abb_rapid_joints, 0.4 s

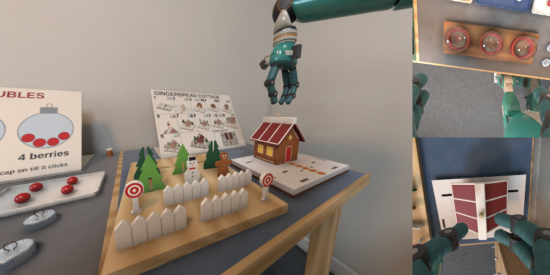R joints 115 117 -71 107 -71 100 -65, 399 -481 210, 0 -2 -100, -12 -99 2, 32, tips 0 -25 145, 12 24 147, -12 24 147. L joints 127 104 -57 120 -55 113 -35, 355 323 296, 0 0 -100, 0 -100 0, 126, tips 0 75 145, 12 -74 147, -12 -74 147. Torso joints 350. Base. Head -34 10. Camera 168 -52 168, 81 -55 -18, -56 -83 0
T_ROB_R: MoveAbsJ [114.7,117.3,-71.4,106.6,-71.5,100.1,-64.9], vmax, fine, tool0;
T_ROB_R: g_MoveTo 31.9;
T_ROB_R: Set_thumb [0.0,-25.1,145.4];
T_ROB_R: Set_index [11.5,24.2,146.7];
T_ROB_R: Set_middle [-11.5,23.7,146.6];
T_ROB_L: MoveAbsJ [127.3,103.6,-56.8,119.7,-54.7,113.4,-35.0], vmax, fine, tool0;
T_ROB_L: g_MoveTo 126.1;
T_ROB_L: Set_thumb [0.0,75.1,145.4];
T_ROB_L: Set_index [11.5,-74.1,146.5];
T_ROB_L: Set_middle [-11.5,-74.1,146.5];
Set_torso [350.0];
Set_base [0.0,0.0,0.0];
Set_head [-34.3,10.1];

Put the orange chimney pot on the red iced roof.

T_ROB_R: MoveAbsJ [114.7,117.1,-71.3,106.7,-71.5,100.3,-64.7], vmax, fine, tool0;
T_ROB_R: Set_thumb [0.0,-25.2,145.3];
T_ROB_R: Set_index [11.5,24.7,146.7];
T_ROB_R: Set_middle [-11.5,23.5,146.5];
T_ROB_L: MoveAbsJ [127.2,103.8,-56.8,119.6,-54.9,113.3,-35.3], vmax, fine, tool0;
Set_base [1.5,3.1,2.1];
Set_head [-34.4,10.2];
